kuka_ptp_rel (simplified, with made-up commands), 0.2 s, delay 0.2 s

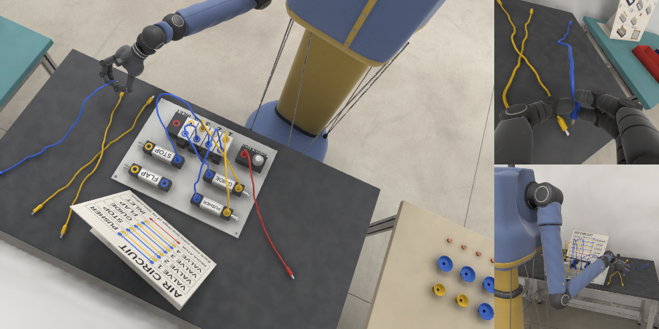R joints -17 14 23 119 -6 -61 94, 600 -612 111, 63 -40 -67, -27 -92 30, 0, tips 0 -14 157, 15 5 161, -15 12 160. Torso joints 922. Base. Camera 951 110 1251, -32 -10 -94, -56 82 10

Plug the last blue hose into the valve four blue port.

PTP_REL {A1 -3.23, A2 1.41, A3 0.01, A4 -0.33, A5 -3.05, A6 9.78, A7 1.12}
GRIP(0.0)
SET_torso({t1 1.3})
